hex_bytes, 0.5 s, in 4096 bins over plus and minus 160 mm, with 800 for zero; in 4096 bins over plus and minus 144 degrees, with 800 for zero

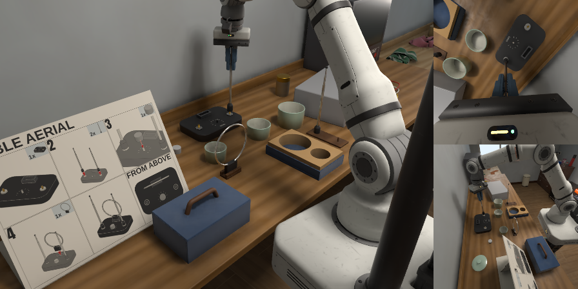R 46 444 1222, -1 100 0, -99 -1 13, 7. Camera 652, 0 52 85, 100 0 0

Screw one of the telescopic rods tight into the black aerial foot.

80480087E800800800FFF
